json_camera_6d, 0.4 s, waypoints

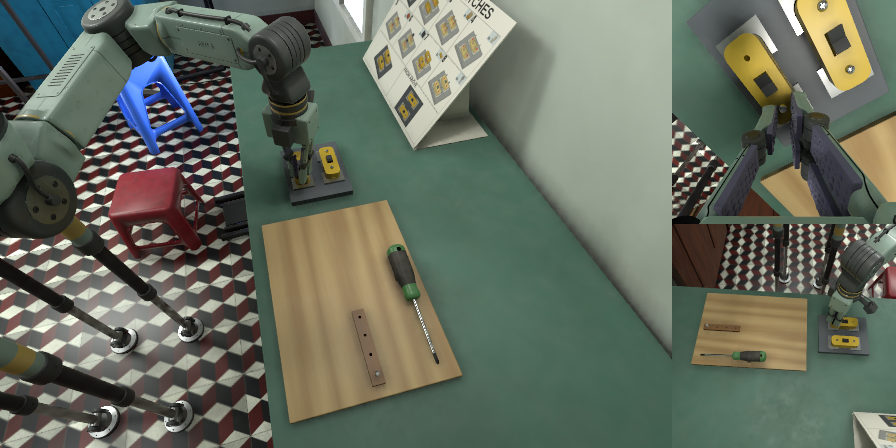R -75 -111 695, 3 58 81, 94 25 -21, 12. Camera 552, -2 -59 -81
{"arm": {"position": [-0.075, -0.111, 0.695], "rotation": [0.330, -0.771, 0.545, 0.944, 0.252, -0.214], "gripper": 0.012}}

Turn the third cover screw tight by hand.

{"arm": {"position": [-0.072, -0.111, 0.695], "rotation": [-0.222, -0.786, 0.577, 0.975, -0.197, 0.107], "gripper": 0.000}}
